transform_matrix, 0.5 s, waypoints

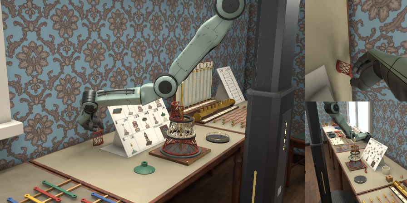R 690 141 855, -1 -78 -63, 96 16 -22, 24, tips 20 35 149, 30 77 150, 8 78 150, -13 48 80. Base. Camera -459 1256 1348, 57 -79 -22, -81 -59 1
matrix: -0.273 0.962 -0.015 0.690 0.605 0.160 -0.780 0.141 -0.748 -0.222 -0.626 0.855; gripper: 0.024; thumb: 0.020 0.035 0.149; index: 0.030 0.077 0.150; middle: 0.008 0.078 0.150; ring: -0.013 0.048 0.080
base: 0.000 0.000 0.000

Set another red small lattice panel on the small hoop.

matrix: -0.273 0.962 -0.015 0.690 0.606 0.160 -0.779 0.132 -0.747 -0.222 -0.626 0.824; thumb: 0.019 0.034 0.149
